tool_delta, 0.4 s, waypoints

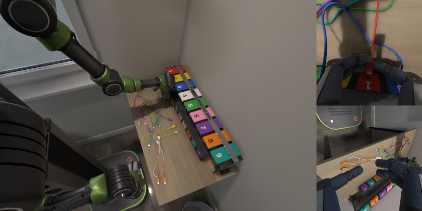R -82 737 153, 5 81 58, -28 -55 79, 25, tips 0 -21 130, 12 21 131, -12 21 131. L 51 885 696, 0 100 -7, -32 7 94, 8, tips 0 16 128, 12 -4 131, -12 -12 131. Base. Camera 910, 1 82 58, 100 -1 0

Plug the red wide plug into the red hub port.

R499500500500500500499t500500500i500500500m500500500 L490500499512508501492t500497499i500504498m500503498 B500500500
